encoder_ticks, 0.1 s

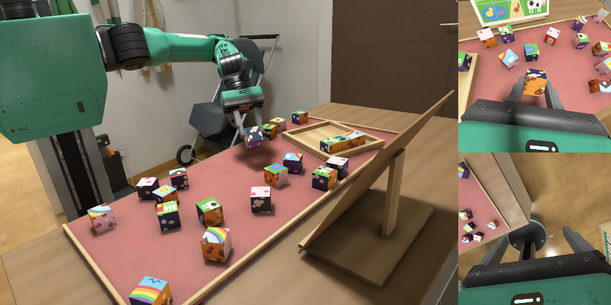R joints 115 45 -89 107 -67 102 -115, 514 -199 330, 0 0 -100, 0 -100 0, 110. L joints 110 116 -121 137 65 -43 13, 415 449 101, 69 -18 -70, -26 -97 -1, 39. Torso joints 589. Base. Camera 1077 73 385, -83 38 -41, 46 88 -11
3354,2556,1033,3261,1280,3210,735,110,3301,3370,677,3610,2793,1559,2193,39,589,0,0,2048

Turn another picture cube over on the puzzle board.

3355,2556,1034,3262,1281,3210,735,110,3289,3365,608,3593,2719,1627,2216,38,589,0,0,2048
